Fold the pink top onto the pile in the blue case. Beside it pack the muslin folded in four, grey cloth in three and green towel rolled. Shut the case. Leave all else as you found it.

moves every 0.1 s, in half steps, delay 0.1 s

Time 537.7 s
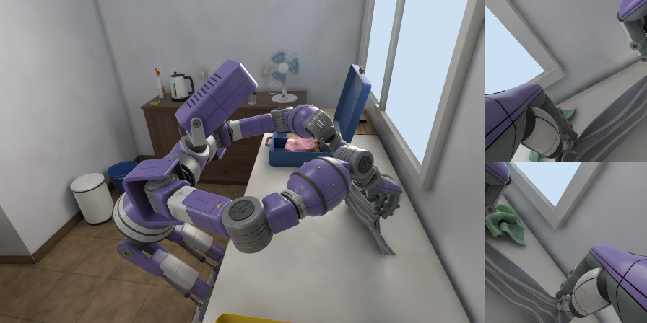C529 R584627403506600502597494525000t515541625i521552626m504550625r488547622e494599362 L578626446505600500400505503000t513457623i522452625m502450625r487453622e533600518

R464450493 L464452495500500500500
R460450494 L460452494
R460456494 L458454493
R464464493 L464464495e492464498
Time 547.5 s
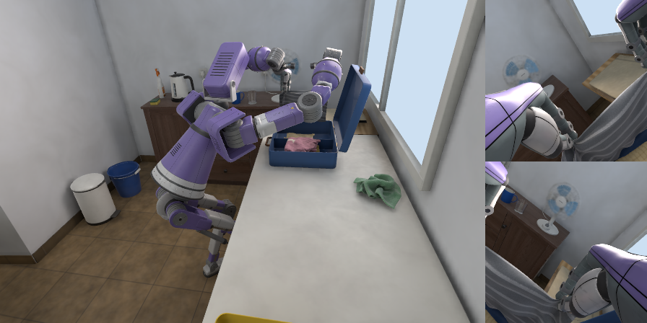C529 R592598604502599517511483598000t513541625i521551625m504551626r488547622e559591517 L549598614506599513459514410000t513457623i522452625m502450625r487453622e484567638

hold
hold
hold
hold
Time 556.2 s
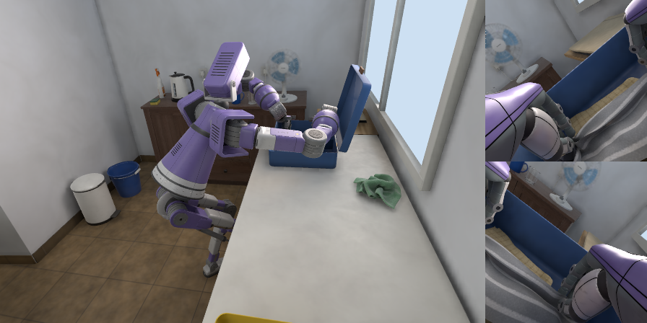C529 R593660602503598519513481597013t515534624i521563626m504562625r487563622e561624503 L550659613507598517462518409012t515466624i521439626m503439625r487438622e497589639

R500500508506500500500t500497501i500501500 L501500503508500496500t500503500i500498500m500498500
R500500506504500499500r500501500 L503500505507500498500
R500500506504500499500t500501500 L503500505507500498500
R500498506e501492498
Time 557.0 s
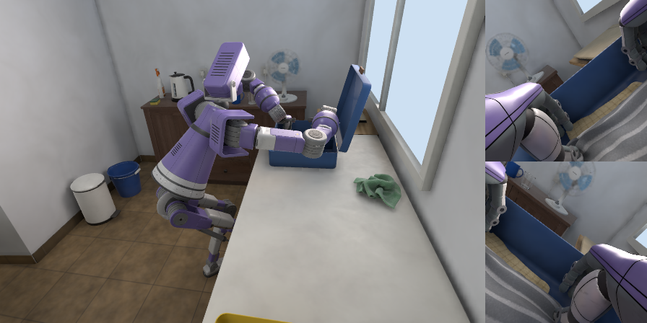C529 R593660605503597523513477596023t515528625i521566626m504566625r487566622e561624503 L551659615510597523463525411022t515472624i521435625m504435625r487434621e498589637

hold
R500498500 L500496500
R500484500 L501482503
R499466502 L501466504
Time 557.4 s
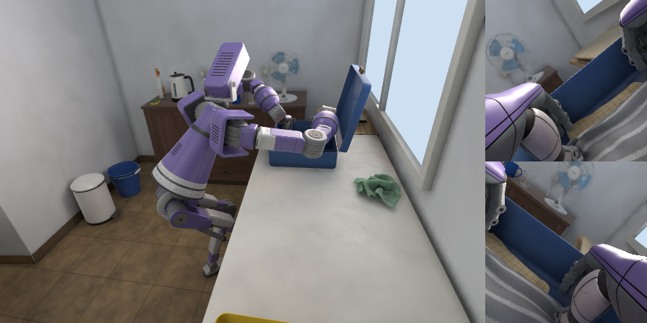C529 R593659605503597523514476596023t515528625i521566626m504566625r487566622e561624502 L551658615510597523463525411022t515472624i521435625m504435625r487434621e497588638

R499448502 L499450504499502502500e484468503
R497438501496500501500 L500442500495504503500e477458507
R495436494491500501500 L498438493490506505500
R495436490485502502500 L493440487486508506500
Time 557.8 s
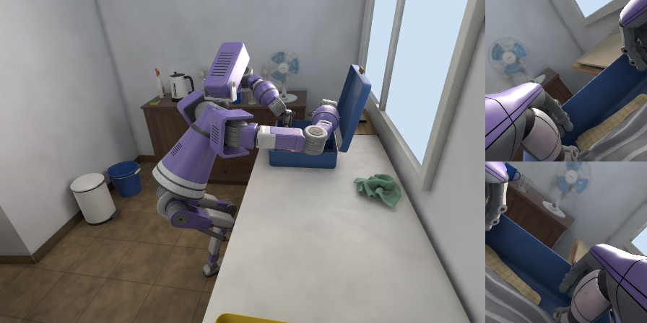C529 R593649605503598522514478597023t515528625i521566626m504566625r487566622e562618504 L551648615509597521461523411022t515472624i521435625m504435625r487434621e493581639

R493440487482504503500 L490442484483510507500
R494442486482504503500 L490444484482512509500
R495450484484504503500 L489450488487514508500
R496454486487504502500 L490456491490518505500
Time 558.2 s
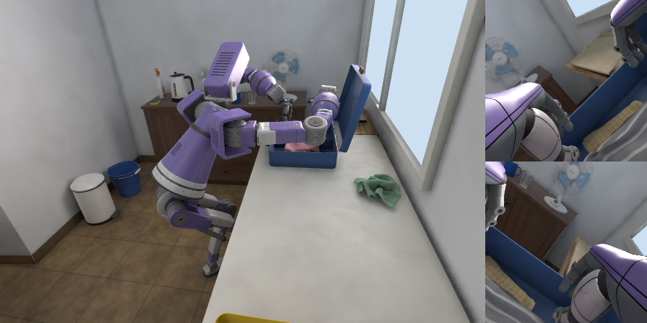C529 R592638602502599511516489598023t515528625i521566626m504566625r487566622e562611506 L549637612505599510454512412022t515472624i521435625m504435625r487434621e489578642

R495458488489504501500 L487458494492520504500
R497460489491504501500e498466506 L487462496494520505500e470482516
R498464487491504503500 L486466498494520505500
R498468487491504503500 L484470497494520505500
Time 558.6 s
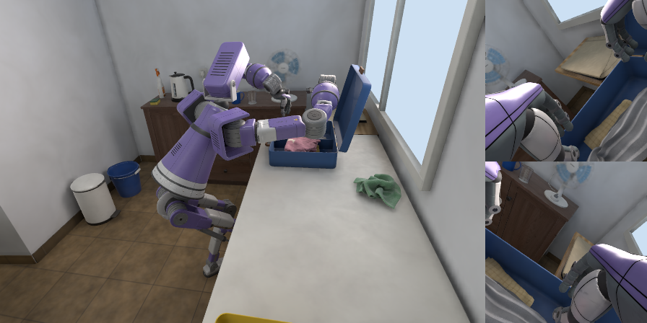C529 R591629599501600503519497598023t515528625i521566626m504566625r487566622e562604508 L547628610503600504442505418022t515472624i521435625m504435625r487434621e483574646

R499478491491504501500 L485476500495518503500
R499486496494502500500 L491482503495512503500
R499492497 L495492503497506501500
hold
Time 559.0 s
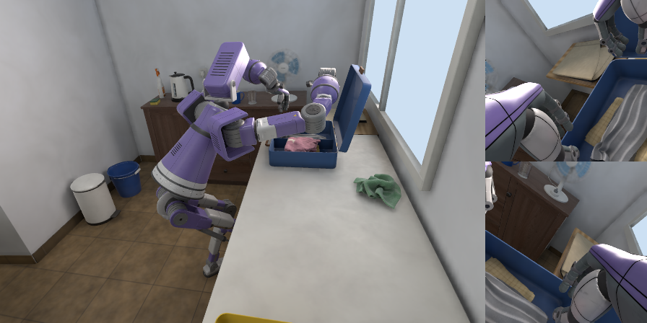C529 R590623596499600497522503598023t515528625i521566626m504566625r487566622e561600510 L544623610500600500432500426022t515472624i521435625m504435625r487434621e477573649

hold
hold
R494500494500504500500t500497500i500502500m500502501r500503500 L499500504500508500500t500502500i500498500m500497500r500497500
R483500486500508500500t500492500i500508500m500507501r500508500 L497498510500516500500t500508500i500492500m500492500r500492500e487518521
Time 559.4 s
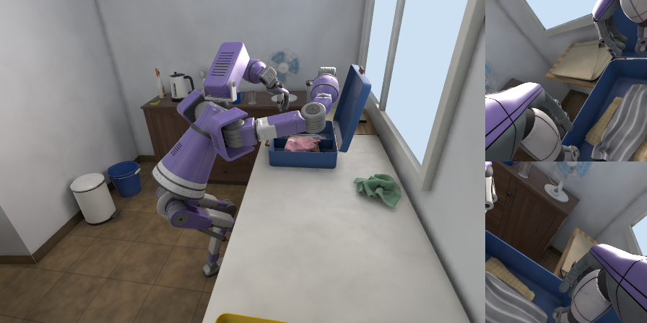C529 R590623596499600497522503598023t515528625i521566626m504566625r487566622e561600509 L544623610500600500432500427023t515472624i521434625m504435625r487434621e477574650

R475496480500510500500i500507500m500507500 L496496513500524500500t500507500e485530529
R471496478502510501500 L497496516500528500500
R469496478502512501500 L497498516500528500500
R468496475502512501500 L497498518500530500500
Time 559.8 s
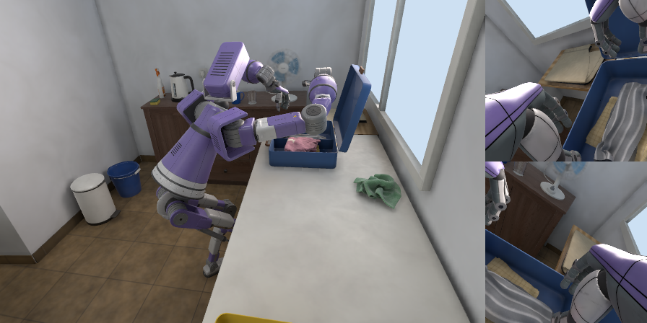C529 R585622592499600498529502596038t515521625i521573626m504573625r487574622e561600502 L543622613500600500420500440037t515479624i521427626m504427625r487427621e472579656

R468496475500512500500 L497496518500530500500
R468496475500512500500 L495496517500530500500
R468496475500512500500 L495496517499530502500
R470496476502512501500e491490468 L497496516499530502500
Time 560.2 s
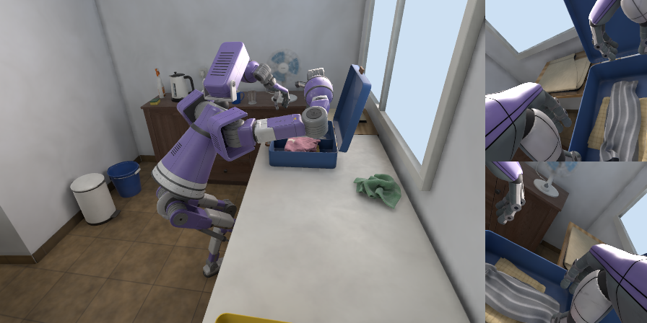C529 R578622587500600498537502593038t515520625i521573626m504573625r487574622e560599495 L542622616500600500409500459037t515479624i521427626m504427625r487426621e466583661

R470496476502512501500 L497496516500528500500
R470496476500512500500 L495498515500528500500
R475496480500510500500 L495498515498524499500
R481498486500506500500 L498496512498518499500
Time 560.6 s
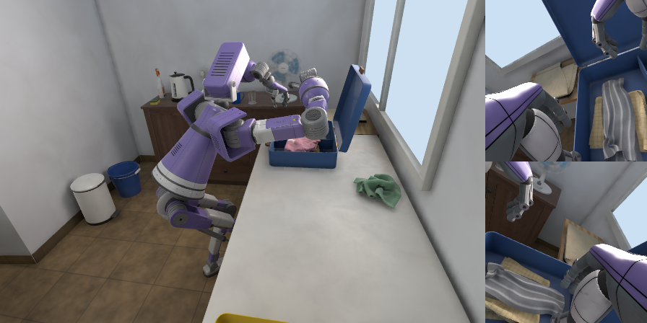C529 R573621583500600499545501590038t515520625i521573626m504573625r487574622e559598490 L541621619499600500403500476037t515479624i521427626m504427625r487426621e462586664

R490500493 L500498506500510500500
R497500497
hold
hold
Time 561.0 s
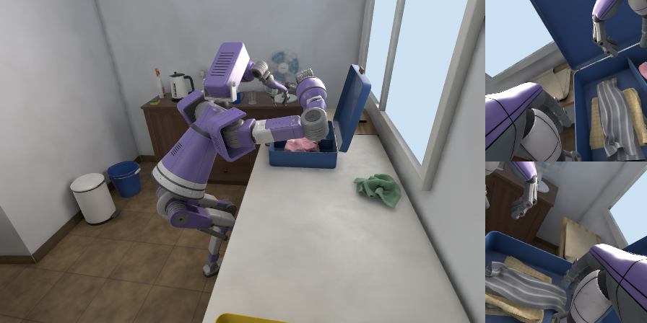C529 R570621580500600500547500588038t515520625i521573626m504573625r487574622e558598488 L541621621500600500401500485037t515479624i521427626m504427625r487426621e460587665

B499499499
B495496495
B488490487
B479483477
B471477468
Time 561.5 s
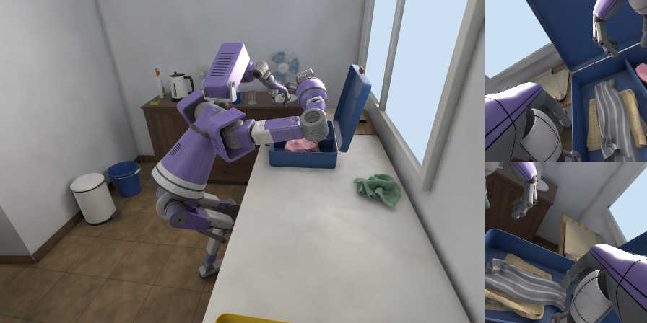C529 R570621574500600499549501587038t515520625i521573626m504573625r487574622e554598479 L542621615500600500401500487037t515479624i521427626m504427625r487426621e462587659

B464472461
B459469457
B457467454
B457467454
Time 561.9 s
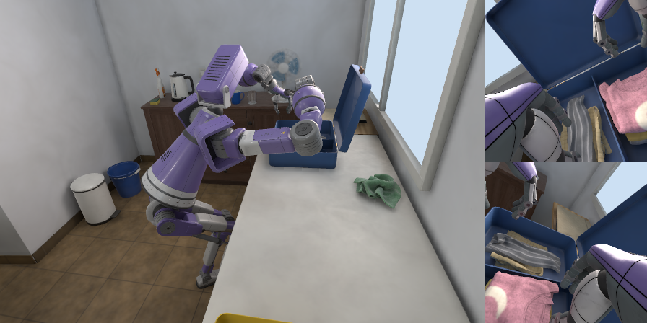C529 R565621541500600499559501581038t515520625i521573626m504573625r487574622e537598447 L542621585500600500400500498037t515479624i521427626m504427625r487426621e468587637

B459468455
B464472460
B470476467
B477482475
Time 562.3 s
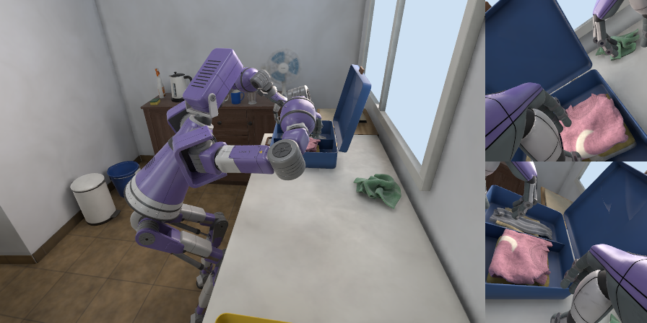C529 R555621506500600500568500573038t515520625i521573626m504573625r487574622e518598418 L538620552500600500401500511037t515479624i521427626m504427625r487426621e471587615

B486489484
B495496492
B501499489
B505499477
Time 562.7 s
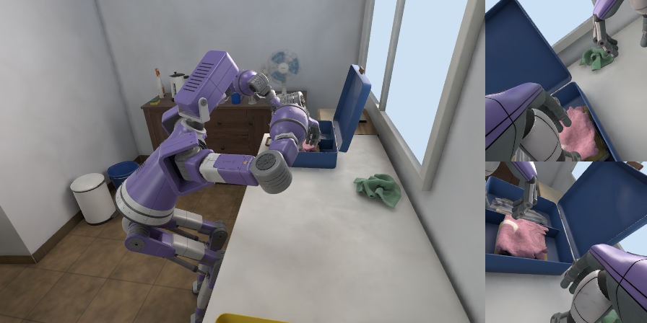C529 R551621495500600500571500570038t515520625i521573626m504573625r487574622e512598411 L536620542500600500401500515037t515479624i521427626m504427625r487426621e473587609

B508498459
B511497444
B512496435
B513496430
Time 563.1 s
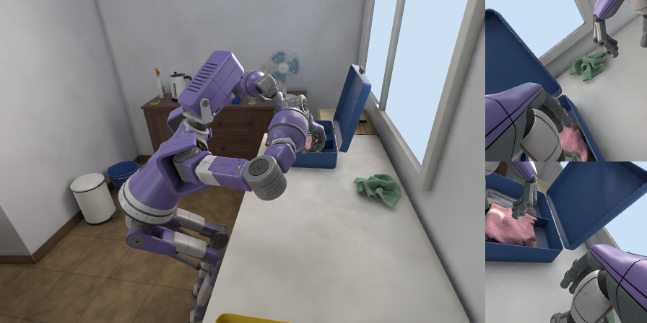C529 R554621481500600500578500562038t515520625i521573626m504573625r487574622e506598402 L543620530500600500403500525037t515479624i521427626m504427625r487426621e486587603

B513496428
B513496430
B512496436
B510497447
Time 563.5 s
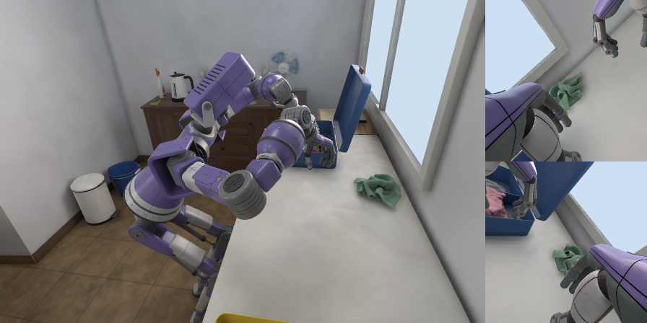C529 R553621449500600500590500543038t515520625i521573626m504573625r487574622e486598381 L553621499500600500412500547037t515479624i521427626m504427625r487426621e518587581

B507498461
B504499475
hold
hold
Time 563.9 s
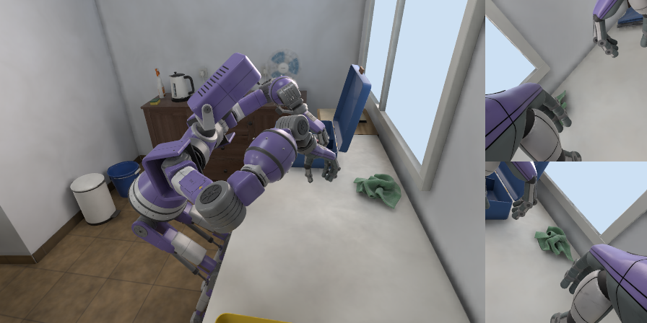C529 R550621435500600500594500533038t515520625i521573626m504573625r487574622e478598376 L556621484500600501417500556037t515479624i521427626m504427625r487426621e526587572

hold
hold
hold
R522506503 L514506502500492500500
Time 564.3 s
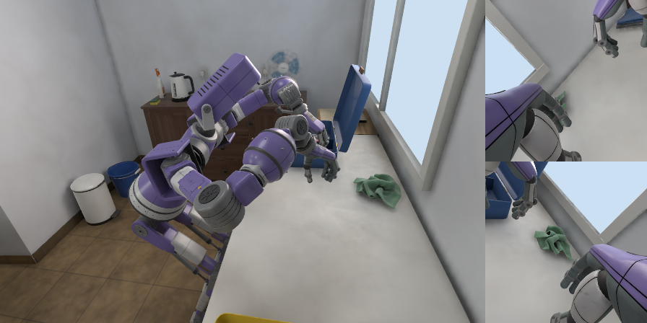C529 R550621436499600500594501533038t515520625i521573626m504573625r487574622e479598376 L556621485500600500417500555037t515479624i521427626m504427625r487426621e526587572

R544512505501502498500 L529512507500484500500
R566520510 L545520510500476500500
R574522511501502498500 L551522512500472500500
R581524510501504496500 L553522512500470500500
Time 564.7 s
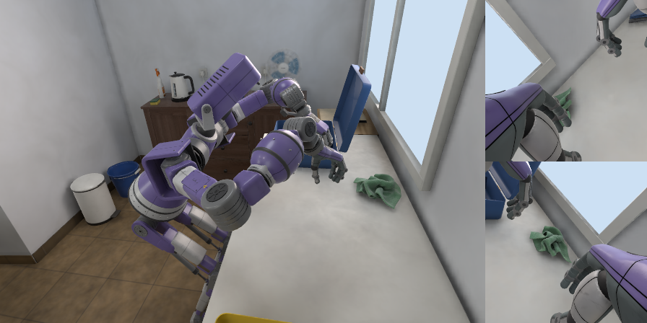C529 R560623437500600500595500533038t515520625i521573626m504573625r487574622e486599381 L562623486500600500410500544037t515479624i521427626m504427625r487426621e527589571

R582524511 L555524513500468500500
R582524511501504496500e548506542 L555524513501468498500
R581524510e543504543 L555524513501470498500
R581522510499504496500e546504548 L553524512500470500500e510504480
